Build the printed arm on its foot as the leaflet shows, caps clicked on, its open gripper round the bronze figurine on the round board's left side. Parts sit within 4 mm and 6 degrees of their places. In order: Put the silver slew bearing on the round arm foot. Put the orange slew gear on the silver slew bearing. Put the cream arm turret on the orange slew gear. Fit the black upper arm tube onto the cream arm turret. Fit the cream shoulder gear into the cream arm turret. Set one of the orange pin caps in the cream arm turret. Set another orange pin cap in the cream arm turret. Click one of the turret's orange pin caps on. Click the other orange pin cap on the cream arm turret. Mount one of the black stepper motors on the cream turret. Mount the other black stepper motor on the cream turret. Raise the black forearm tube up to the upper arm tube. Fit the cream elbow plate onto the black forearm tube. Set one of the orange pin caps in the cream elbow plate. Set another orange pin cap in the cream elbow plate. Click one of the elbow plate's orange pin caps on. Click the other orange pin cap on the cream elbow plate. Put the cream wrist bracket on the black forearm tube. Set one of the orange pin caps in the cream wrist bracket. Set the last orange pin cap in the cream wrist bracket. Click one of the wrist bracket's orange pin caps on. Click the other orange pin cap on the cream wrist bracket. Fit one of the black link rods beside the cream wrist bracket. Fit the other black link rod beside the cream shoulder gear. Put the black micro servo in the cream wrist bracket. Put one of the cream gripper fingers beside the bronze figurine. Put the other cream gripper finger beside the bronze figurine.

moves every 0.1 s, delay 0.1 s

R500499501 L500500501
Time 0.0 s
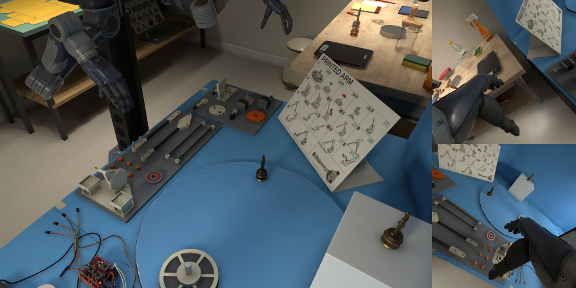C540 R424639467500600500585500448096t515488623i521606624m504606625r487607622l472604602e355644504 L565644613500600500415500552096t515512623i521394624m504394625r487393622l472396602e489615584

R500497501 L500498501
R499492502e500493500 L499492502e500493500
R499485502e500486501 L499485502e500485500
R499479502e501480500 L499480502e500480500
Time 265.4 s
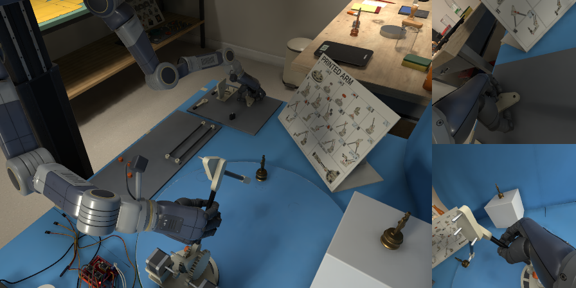C540 R496644368546552572583503444004t515536624i521555625m504556625r487557620l473552609e391640393 L537703558500600500400500495028t516483607i516423607m506457574r490460566l478461559e453644511

Lt501494499i501505500
hold
hold
Ri500493498m500496498r501497499 Li500505500
hold
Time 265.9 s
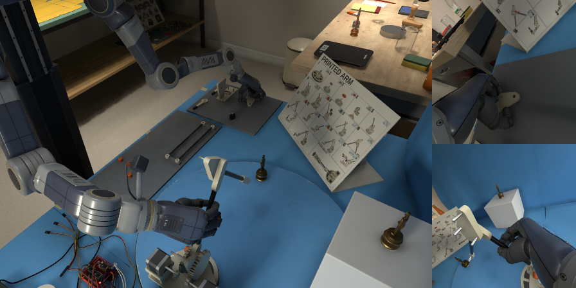C540 R496644368546552572583503444003t515536624i521554625m504556625r487557620l473552609e391640393 L537703559500600500400500495020t517478606i517428607m506457574r490460566l478461559e453644511

Lt500501501i500505501
Lt499502500i500501500
Lt500497499i501504498m500500497r500500498l501500498
Lt500493498i501507497r500500497
Li501508497m500500497l501500497
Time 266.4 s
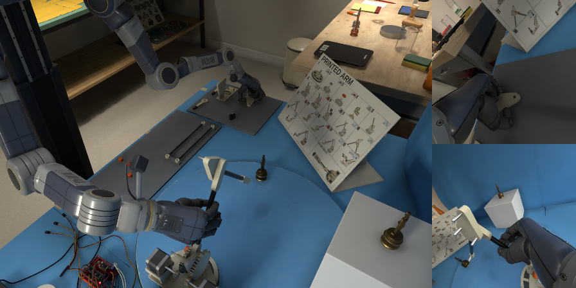C540 R496644368546552572583503444003t515537624i521554626m504556625r488557621l473552609e391640393 L537703559500600500400500495020t516478606i517430607m506457573r490460565l479461558e453644511

L499499500t501491498i501509498m500500497r500500497
L499497500m500500497r500500497l501500497
L499492500m500500497
L499487500500501499500m500500497r500500497l500500498
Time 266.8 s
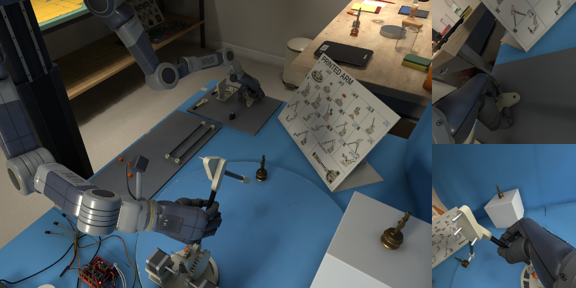C540 R496644368546552572583503444003t515537624i521554626m504556625r488557621l473552609e391640393 L537702558500600500400500495019t517477606i517430607m506457569r490460561l479461555e453644510

L498481495500501498500m500500497l500500498
L496477489500502497500
L493476479500504495500m500500497r500499498l500499498e484506487
L490477470499505492500e472511486
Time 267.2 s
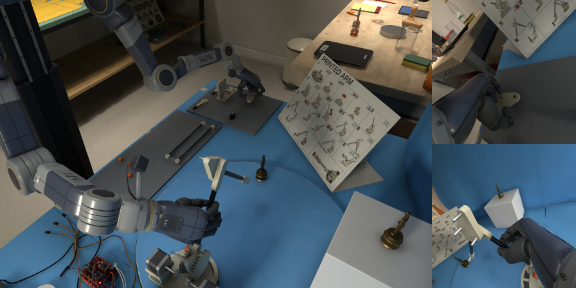C540 R496644368546552572583503444003t515537624i521554626m504556625r488557621l473552609e391640393 L536694555504600500400504497019t517477606i517430607m506457566r490460559l479461553e448646507

L487479462499506489500e459515490
L485480456500507488500m500499499r500499498l500499499
L485481454500507487500
L485482453500507487500
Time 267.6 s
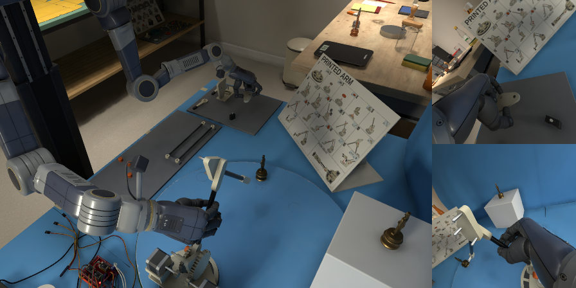C540 R496644368546552572583503444003t515537624i521554626m504556625r488557621l473552609e391640393 L531684537520598499402520507019t517477606i517430607m506456564r490459557l478459552e426653507

L485482454500508487500m500499499r499498499l500499499
Rt502515495m500495498r500498499 L485481454499508487500
L486481453499508487500
L486482453499508487500
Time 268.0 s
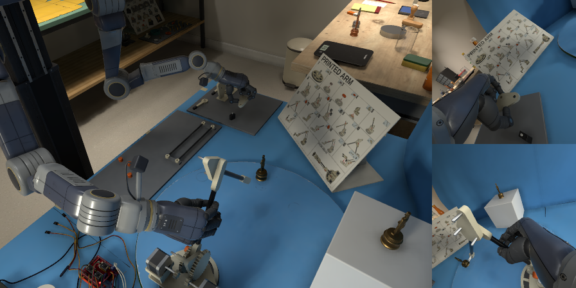C540 R495644368546552572583503444003t515537624i521554626m504556625r488558621l473552609e391640393 L526676517539592496410539518020t517477606i517430607m506455563r490457556l478458551e405655528

L485482453499508487500
L484482453499508487500
L485482453500507487500
L485482454500507487500
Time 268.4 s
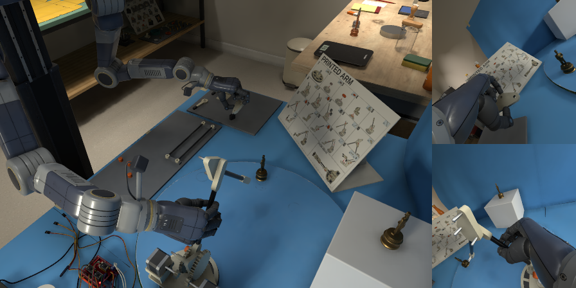C540 R496644368546552572583503444003t515537624i521555626m504556625r487558621l473552610e391640393 L519667493558581490424558529020t517477606i517430607m506455563r490457556l478458550e399652537

L485481453500508487500
L485482453500508487500
L487483455500508487500
L487484458500507488500
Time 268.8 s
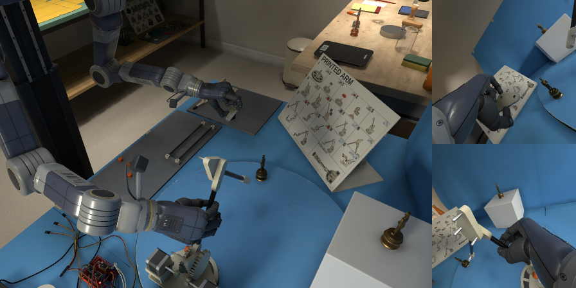C540 R496644368546552572583503444003t515537624i521555626m504556625r487558621l473552610e391640393 L514659474570570483439570536020t517477606i517430607m506455563r490457556l478458550e397652533

L487484460500507489500
L488485461500507489500
Ri499492497 L489486462500506489500
L489484461500507489500
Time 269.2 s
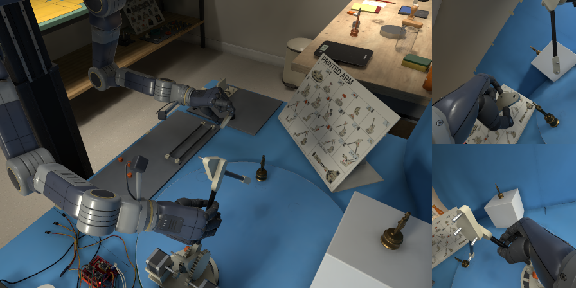C540 R496644368546552572583503444003t515537624i521555626m504556625r487558621l473552610e391640393 L509652456579557476455579542020t517477606i517430607m506455563r490457556l478458550e399653529

L487482457500508488500
L486482455500508487500
L486481454500508486500
L487481454500507486500
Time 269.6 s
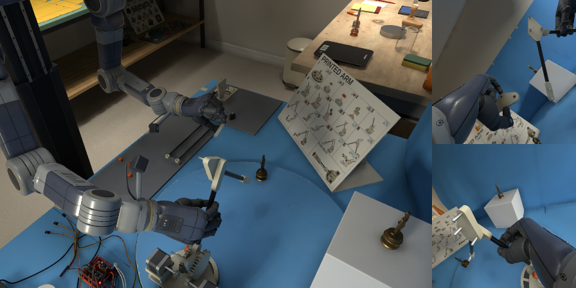C540 R496644368546552572583503444003t515537624i521554626m504556625r487558621l473552610e391640393 L503643433585539466479586546020t517477606i517430607m506455563r490457556l478458550e409655527

L487481455499507487500
L487481455500508487500
L487482454500508487500
L487482455500508487500
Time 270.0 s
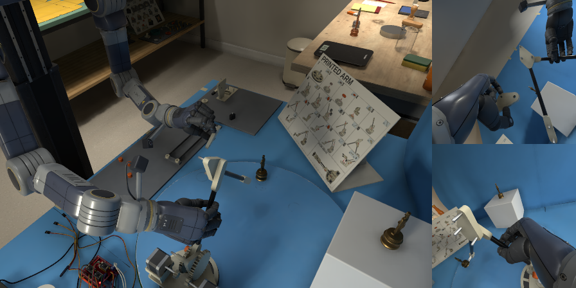C540 R496644368546552572583503444003t515537624i521554626m504556625r487558621l473552610e391640393 L499635415587524457499588547020t517477606i517430607m506455563r490457556l478458550e422655519

L487482455500508487500
L490483458500507488500
Rm500495497r500499500 L494485462500506490500
L498488469500505492500
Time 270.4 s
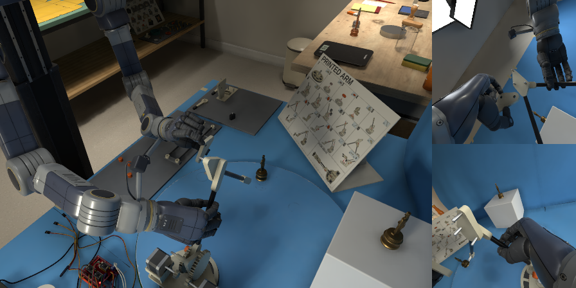C540 R496644368546552572583503444003t515537624i521554626m504556625r487558621l473552610e391640393 L494627392584506447523586546020t517477606i517430607m506455563r490457556l478458550e435651508

L502491477500504494500
L504495486
L504498494500501499500
L502499499
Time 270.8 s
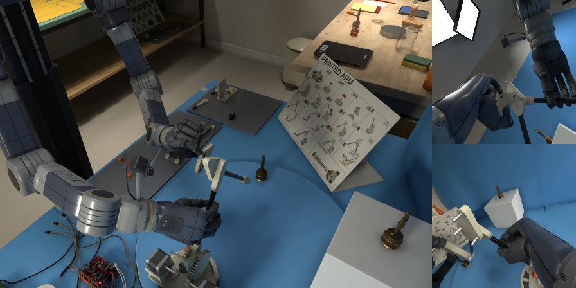C540 R496644368546552572583503444003t515537624i521554626m503556625r487558621l473552610e391640393 L495624385583502444529584545020t517477606i517430607m506455563r490457556l478458550e441648502

L501499501
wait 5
L499499502
hold
hold
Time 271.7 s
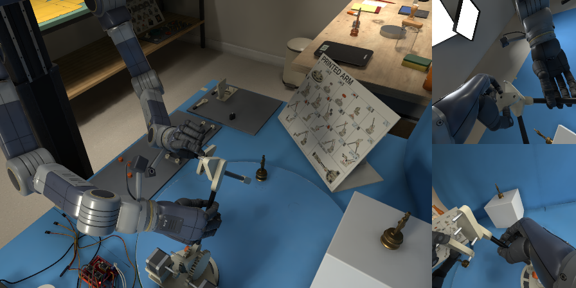C540 R495644368546552572583503444003t515537624i521554626m503556625r487558621l473552610e391640393 L495624385583501444529584545020t517477606i517430607m506455563r490457556l478458550e442648502

L500499501501501499500
L501499500
L502499499501501499500
L502499499
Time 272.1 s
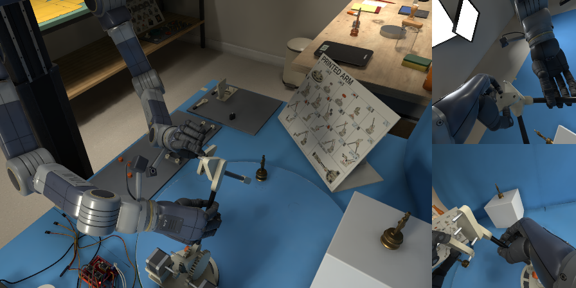C540 R496644368546552572583503444003t515537624i521554626m503556625r487558621l473552610e391640393 L496624384582501442531583546020t517477606i517430607m506455563r490457556l478458550e443647502

L502498500t499492497i502510496
L502499499
L503499498
L503499498
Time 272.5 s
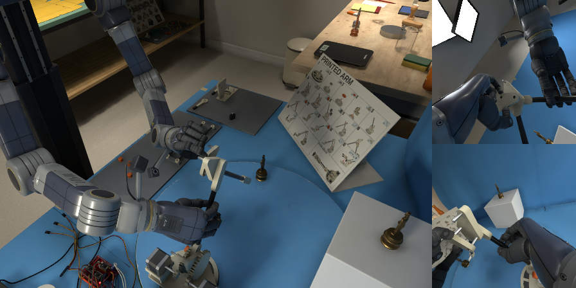C540 R496644368546552572583503444003t515537624i521555626m503556625r487558621l473552610e391640393 L497624383582501442531583546019t516477606i517430607m506455563r490457556l478458550e444646501

hold
Ri499491497 L501499501
L500499501
hold
